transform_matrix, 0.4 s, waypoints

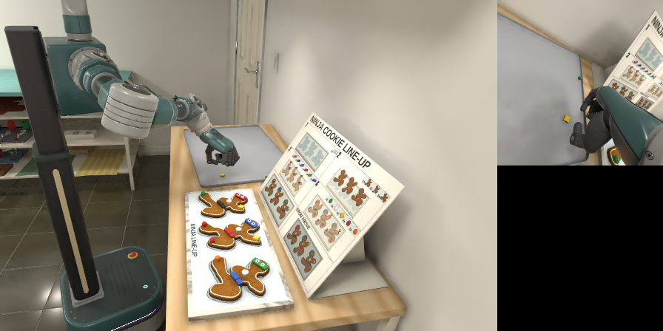R 375 -344 48, -1 0 -100, 77 -64 -1, 14, tips 18 27 106, 18 67 108, 7 44 74, -10 40 66, -21 39 60. Base. Camera -67 -1187 554, 48 74 -46, 85 -52 5
matrix: 0.637 0.771 -0.008 0.375 0.771 -0.637 -0.001 -0.344 -0.006 -0.005 -1.000 0.048; gripper: 0.014; thumb: 0.018 0.027 0.106; index: 0.018 0.067 0.108; middle: 0.007 0.044 0.074; ring: -0.010 0.040 0.066; little: -0.021 0.039 0.060
base: 0.000 0.000 0.000

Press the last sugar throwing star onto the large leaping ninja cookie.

matrix: 0.620 0.785 -0.011 0.379 0.785 -0.620 -0.002 -0.336 -0.008 -0.007 -1.000 0.023; thumb: 0.018 0.027 0.107; little: -0.021 0.039 0.059
